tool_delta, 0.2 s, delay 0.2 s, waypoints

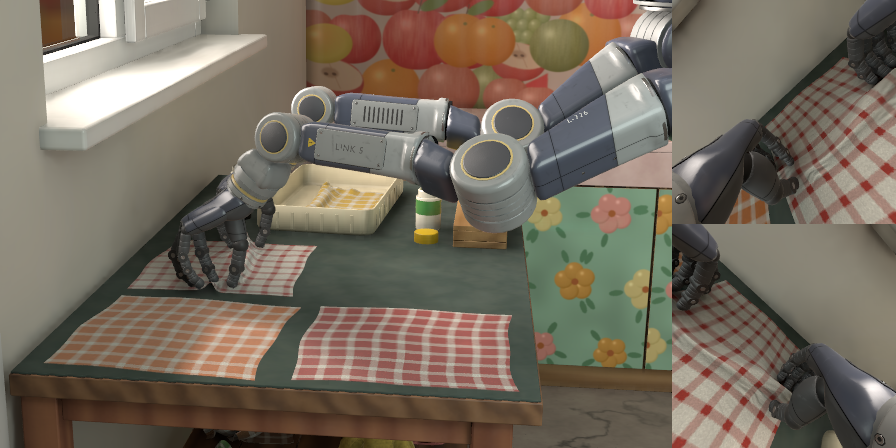R -145 483 1692, -1 100 0, -100 -1 2, 24, tips 15 20 124, 21 64 124, 4 55 124, -12 57 121, -28 60 110. L -171 483 1500, -1 100 0, 97 1 -25, 27, tips 14 -20 124, 21 -49 124, 4 -75 125, -12 -57 121, -28 -59 109. Base. Camera 1278, 0 26 97, 100 0 0

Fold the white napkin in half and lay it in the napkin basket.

R500502505500500500496t500501500i500496501m500495501r500493500l500491500 L499498506499500500473t501486497i500505498m500503500r500501500l500501500 B501499500
